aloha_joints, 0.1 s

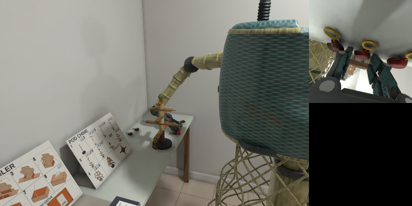R joints 80 39 37 62 130 93 7, 575 -493 33, -85 2 -52, -2 -100 -1, 48. Torso joints 811. Base. Camera 49 1016 803, 41 -85 -33, -91 -42 -4
[1.394, 0.672, 0.648, 1.082, 2.275, 1.624, 0.130, 0.42, 0.811, 0.000, 0.000, 0.000]

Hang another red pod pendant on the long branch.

[1.399, 0.676, 0.647, 1.091, 2.271, 1.615, 0.137, 0.33, 0.811, 0.000, 0.000, 0.000]
